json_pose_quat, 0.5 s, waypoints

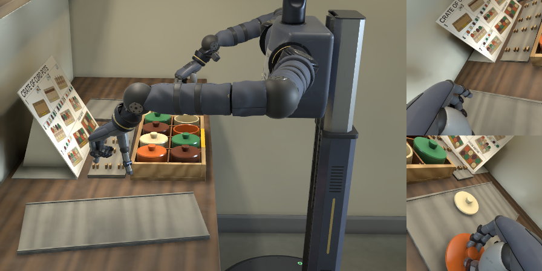R 383 -410 57, 0 0 -100, 94 35 1, 14, tips 15 32 124, 23 61 126, 6 62 125, -10 40 60, -21 40 55. L 542 452 151, 0 0 -100, -83 56 0, 66, tips 15 9 124, 15 -102 125, 6 -44 74, -10 -40 66, -21 -39 60. Base. Camera 326 1789 762, -1 -93 -37, -100 0 2
{"right": {"position": [0.383, -0.410, 0.057], "rotation": [0.001, 0.569, 0.822, 0.003], "gripper": 0.014, "thumb": [0.015, 0.032, 0.124], "index": [0.023, 0.061, 0.126], "middle": [0.006, 0.062, 0.125], "ring": [-0.010, 0.040, 0.060], "little": [-0.021, 0.040, 0.055]}, "left": {"position": [0.542, 0.452, 0.151], "rotation": [0.001, -0.467, 0.884, 0.002], "gripper": 0.066, "thumb": [0.015, 0.009, 0.124], "index": [0.015, -0.102, 0.125], "middle": [0.006, -0.044, 0.074], "ring": [-0.010, -0.040, 0.066], "little": [-0.021, -0.039, 0.060]}, "base": [0.000, 0.000, 0.000]}

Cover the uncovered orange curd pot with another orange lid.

{"right": {"position": [0.411, -0.345, 0.133], "rotation": [0.000, 0.589, 0.808, -0.001], "gripper": 0.000, "thumb": [0.017, 0.052, 0.117], "index": [0.022, 0.051, 0.122], "middle": [0.005, 0.054, 0.122], "ring": [-0.010, 0.041, 0.057], "little": [-0.021, 0.041, 0.053]}, "left": {"gripper": 0.067, "thumb": [0.015, 0.010, 0.124], "little": [-0.021, -0.039, 0.059]}}
